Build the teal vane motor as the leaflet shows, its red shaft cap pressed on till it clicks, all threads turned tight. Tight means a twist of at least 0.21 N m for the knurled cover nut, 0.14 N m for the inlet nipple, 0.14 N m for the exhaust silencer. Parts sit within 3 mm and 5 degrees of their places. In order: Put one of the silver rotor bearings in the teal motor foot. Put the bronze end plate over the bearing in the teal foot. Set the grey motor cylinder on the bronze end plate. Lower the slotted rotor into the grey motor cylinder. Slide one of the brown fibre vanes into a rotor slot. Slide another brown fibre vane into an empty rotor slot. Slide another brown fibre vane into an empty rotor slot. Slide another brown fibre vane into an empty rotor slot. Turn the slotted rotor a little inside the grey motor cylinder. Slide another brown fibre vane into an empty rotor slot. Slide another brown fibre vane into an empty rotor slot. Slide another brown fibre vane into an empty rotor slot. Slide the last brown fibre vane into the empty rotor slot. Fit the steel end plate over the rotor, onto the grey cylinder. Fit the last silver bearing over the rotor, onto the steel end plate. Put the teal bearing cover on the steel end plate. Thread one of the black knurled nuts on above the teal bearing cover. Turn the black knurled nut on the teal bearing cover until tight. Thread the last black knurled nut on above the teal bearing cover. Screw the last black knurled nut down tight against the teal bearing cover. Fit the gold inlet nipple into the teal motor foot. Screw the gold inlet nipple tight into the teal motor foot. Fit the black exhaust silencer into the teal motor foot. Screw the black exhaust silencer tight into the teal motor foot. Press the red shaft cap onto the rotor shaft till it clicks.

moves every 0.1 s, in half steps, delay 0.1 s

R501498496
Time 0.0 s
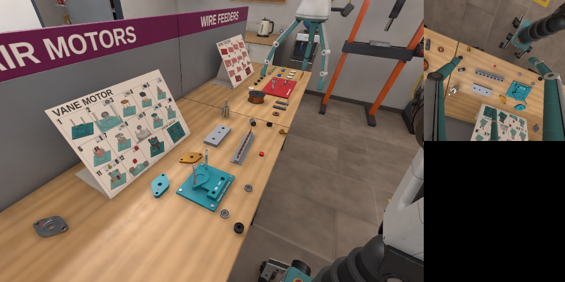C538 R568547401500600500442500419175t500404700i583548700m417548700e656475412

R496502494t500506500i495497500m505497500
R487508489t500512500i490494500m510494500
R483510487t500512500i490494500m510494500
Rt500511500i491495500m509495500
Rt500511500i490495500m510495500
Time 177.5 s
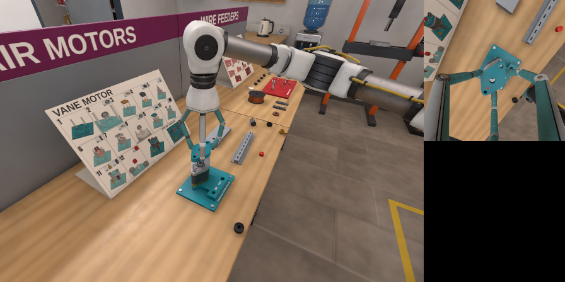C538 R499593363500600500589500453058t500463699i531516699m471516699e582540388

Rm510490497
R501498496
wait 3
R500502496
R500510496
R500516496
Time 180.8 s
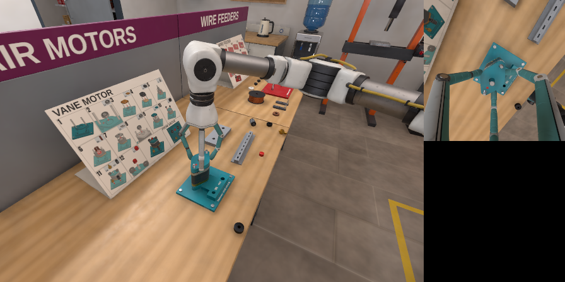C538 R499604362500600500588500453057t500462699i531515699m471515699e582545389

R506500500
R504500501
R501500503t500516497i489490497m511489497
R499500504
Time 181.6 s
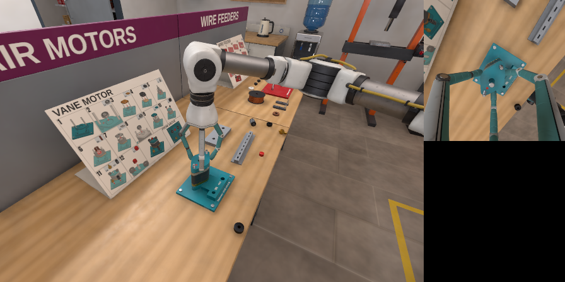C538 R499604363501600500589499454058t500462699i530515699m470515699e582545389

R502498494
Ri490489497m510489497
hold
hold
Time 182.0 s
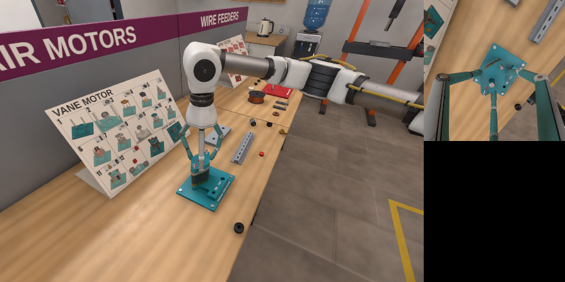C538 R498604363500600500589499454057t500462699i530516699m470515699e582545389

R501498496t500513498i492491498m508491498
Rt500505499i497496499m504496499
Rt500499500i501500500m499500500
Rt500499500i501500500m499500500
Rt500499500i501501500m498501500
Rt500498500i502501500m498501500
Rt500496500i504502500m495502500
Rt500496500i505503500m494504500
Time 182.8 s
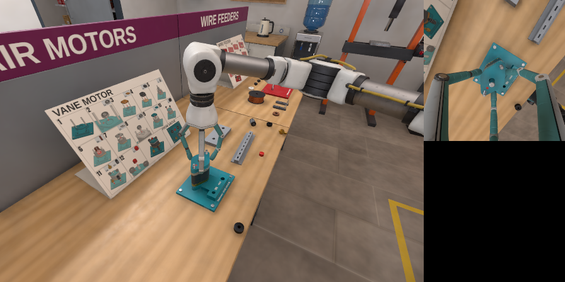C538 R499604362500600500589500453064t500459699i533517699m468517699e582545389

Rt500499500i503503500m496504500
hold
R501496496i501502500
R501474496
R501446496t500501501i499500501m501500501
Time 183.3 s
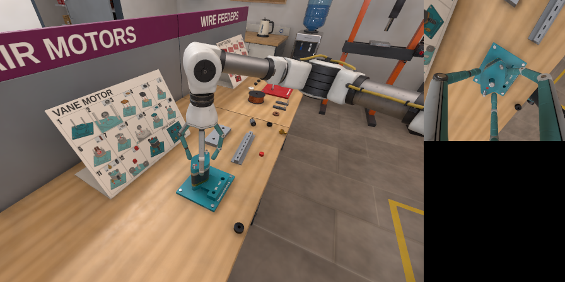C538 R499604362500600500589499453072t500457699i537521699m463521699e582545389

R507426488500494500500t500507501i493496501m506497501
R516426474500486500500t500512500i490494500m510494500
R541448438500462500500t500513500i489494500m511494500
R566474401502434501500t500503499i497499499m503498499e517478511
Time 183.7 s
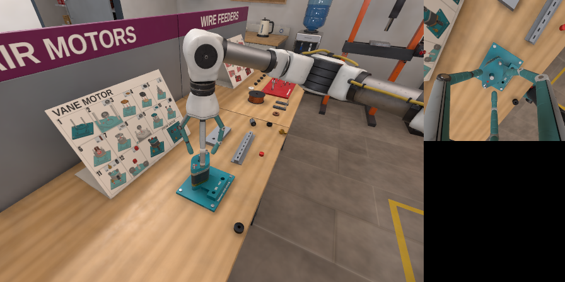C538 R499596361500600500590500456059t500464700i531518700m469518700e582542388

R585504372500400500500t500508498i489494498m511494497e517490511
R595526358500376500500t500504500i497498500m504498500e515502510
R593550358499364497500t500504499i495497499m505497499
R591570363499364497500t500498501i502501501m498501501
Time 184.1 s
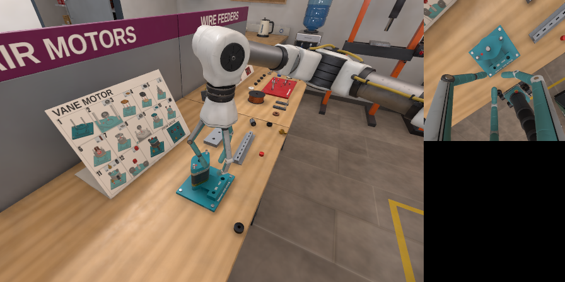C538 R510594345499600501600501499036t500474698i521512698m479512698e584539390

R577584382499380497500t500500501
R564594405498404499500t500500501m498501501
R541592437498436499500
R524584464498464499500
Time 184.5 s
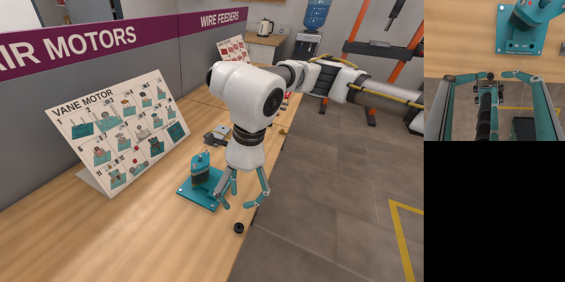C538 R523606326500600501579500562039t500474700i522513699m478513699e583545389

R511560483
hold
R501512496
hold
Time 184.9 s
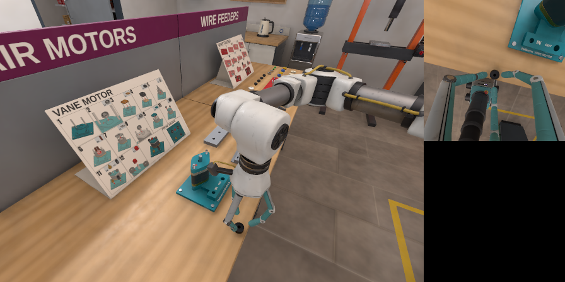C538 R526617321500600500568500573039t500474700i522513699m477513699e582551388

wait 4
R501498498
hold
R498498499
hold
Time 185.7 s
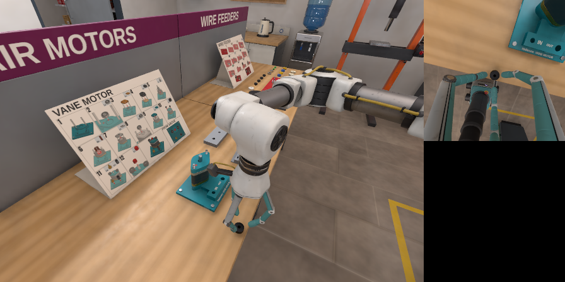C538 R526618321500600500568500573039t500474700i522513699m477513699e583551389

hold
R501498496
hold
hold
R501508498
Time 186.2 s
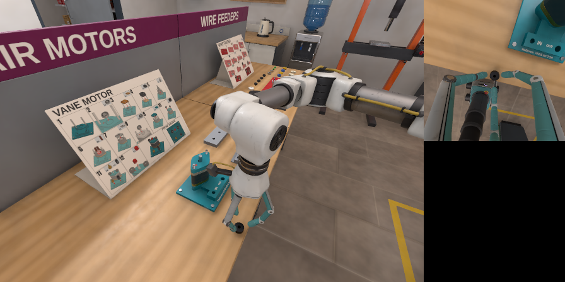C538 R526618321500600500568500573039t500474700i522513699m477513699e583551389

R503520499
R503530499
R503534499
R501530498
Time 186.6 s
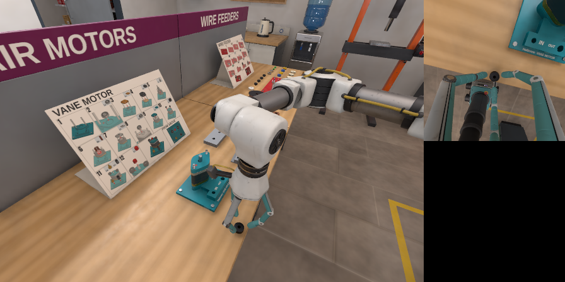C538 R526620322500600500568500573039t500474700i522513699m477513699e583553389

R501524498t500503500i498499500m502499500
R501514498t500508500i493496500m507496500
Rt500503499i497498499m503498499
R501502496t500512496i485491495m516491495
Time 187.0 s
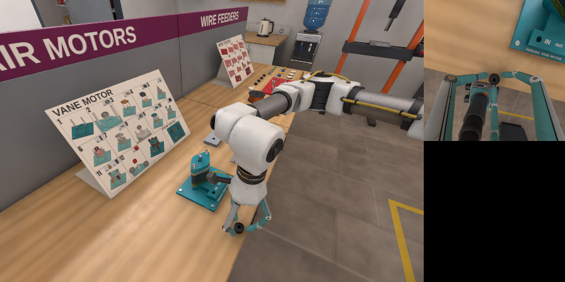C538 R526625322500600500568500573033t500478700i520511699m480511699e583555389

Rt500504500i498499500m503499500
Rt500500501m501500500
Rt500511496i484491494m516491494
Rt500523491i469482486m530482486
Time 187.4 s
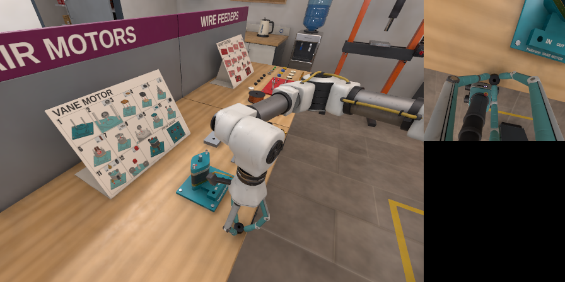C538 R526625322500600500568500573025t500481699i517510699m484510699e583555389

Rt500528488i464479481m535479482
hold
Rm535480482
R501492498t500525490
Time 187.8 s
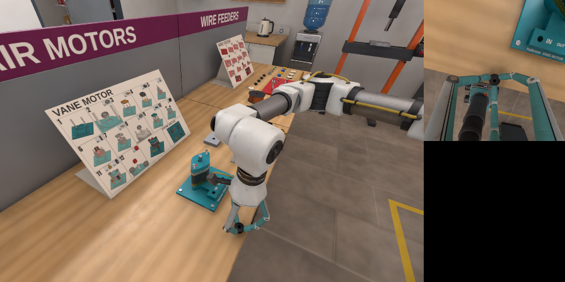C538 R526625322500600500568500573021t500484697i514509698m485509698e583555388

R500466500500496500500
R497434503500486500500
R484400515500450500500
R467382530500412500500
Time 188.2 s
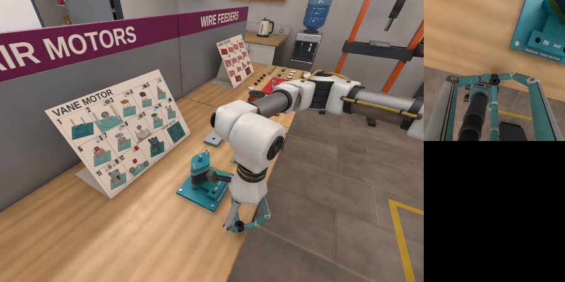C538 R526622322500600500566500575021t500484697i514509698m485509698e583554389

R452384546500378500500
R445398554500360500500
R444416558500352500500e498454499
R441430559500348500500
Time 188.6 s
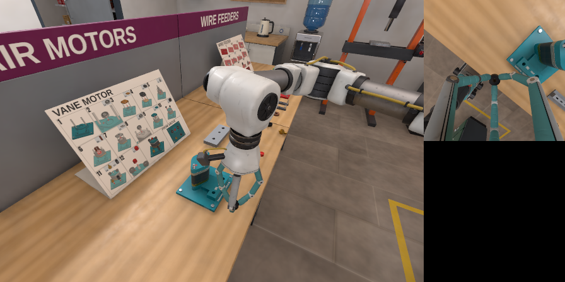C538 R519605328500600500518500598021t500484697i514509698m485509698e582545389

R439442560500346500500
R435450563502346501500
R430456572501348503500
R424462576501354503500
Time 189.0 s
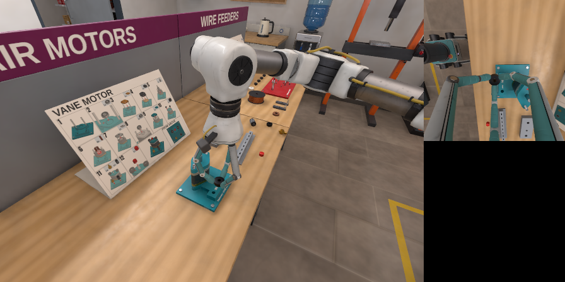C538 R510595338501600500440501580021t500484697i514509698m485509698e581539388

R425474579501372503500
R430488572502394501500
R446508552502424501500
R466524534502452501500t500524491i465478482m536480482
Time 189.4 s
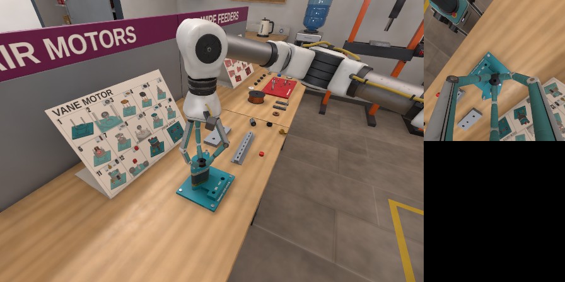C538 R498591350500600499402500520021t500484697i514509698m485509698e577537385

R484526515502474501500
hold
hold
R501500498
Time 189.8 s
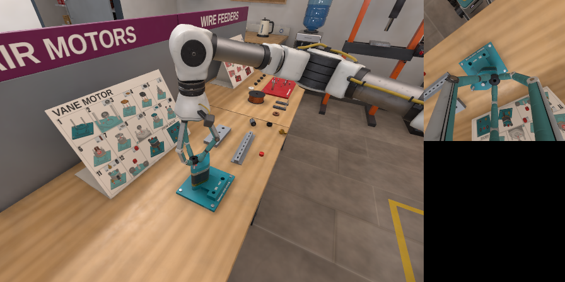C538 R493594355500600500400500499021t500484697i514509698m485509698e576538383

hold
hold
R501504496500500504500
R503508497502500507500
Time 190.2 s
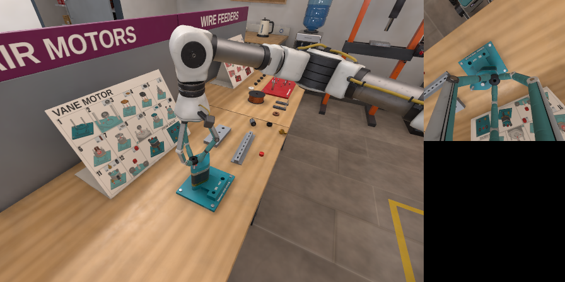C538 R493595355500600500400500499021t500484697i515509698m485509698e576538384

R503516497
R503518497
R501516496
hold
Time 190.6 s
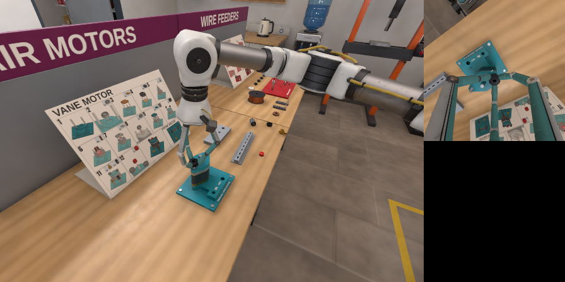C538 R493597355497600501400497499021t500484697i515509698m486509698e577539385

hold
hold
R501498498500546500500t500521493i469481484m532483485
R499498497500594500500t500515496i476486489m524487490
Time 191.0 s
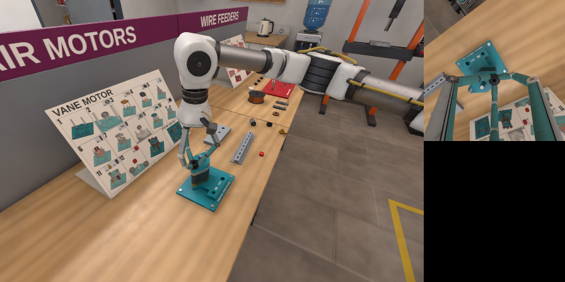C538 R493598355497600501400497499021t500484697i515509698m486509698e577540385

R500498496500632500500t500510497i481489492m519490492
R500498496500648500500t500508498i484492494m514492495
R500498496501652503500t500506499i487494495m511494496
R500498496501654503500t500505499i488495496m509494497
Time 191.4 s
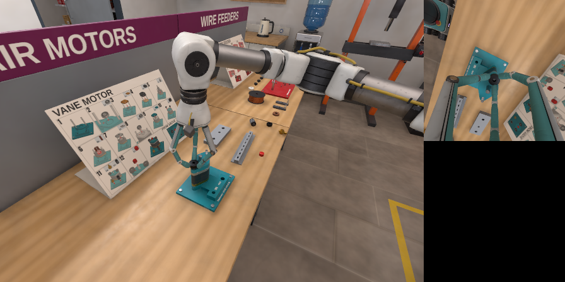C538 R493598355498600502421497561022t500482698i516508698m486509698e577540384

R500498496503654503500t500504499i490496496m508495497
R501500496503654503500t500504499i491497497m507496497
R501500496503654503500t500503499i492497497
R501498496504654506500i493497498m507497498
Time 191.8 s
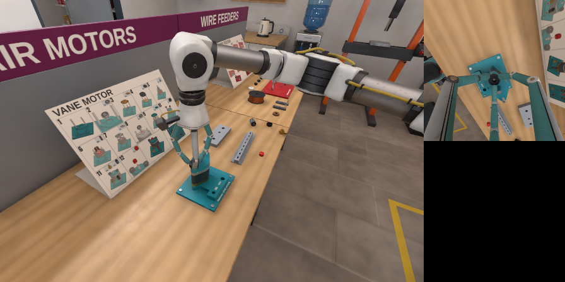C538 R493598355500600504492496600023t500482698i515509698m484509698e575540383

R500498496504654506500t500502500
R500498496506654507500m505497499
R500498496506654507500
R500498496505654508500m505496498e495498496
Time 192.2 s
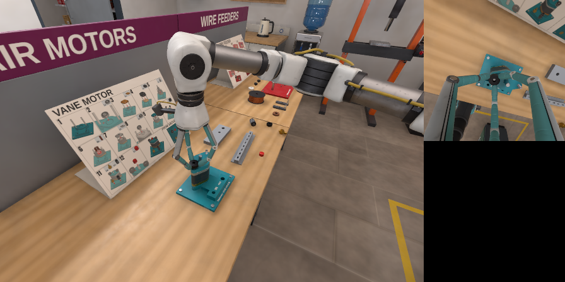C538 R493598355501600506568495573024t500481699i516509698m484510698e574540382

R500500496507652509500i493498498
R500498496507652509500
R500498496507654509500
R500498496509654510500m504496499
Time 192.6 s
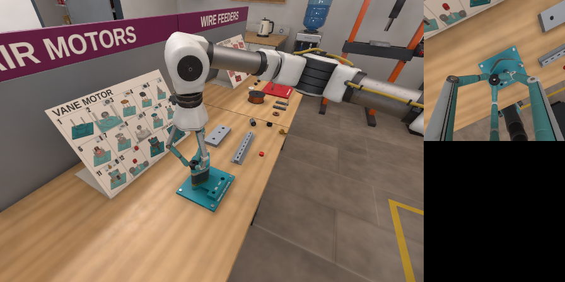C538 R493598355502600508600498499024t500481699i516509699m485510698e573540381

R500500496508654512500
R500500496510654512500e494490493
R500500496510654512500
R499498497510652512500
